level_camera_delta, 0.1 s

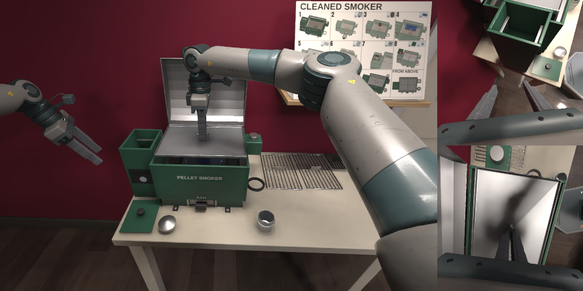R -55 377 608, 0 100 0, -3 0 -100, 6. L -428 427 567, 38 91 20, 47 0 -88, 70. Base. Head -18 34. Camera 607, 0 56 83, 100 0 0

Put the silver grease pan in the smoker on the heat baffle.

R501498500500500500495 L500500500500500500500 B500500500 E501500
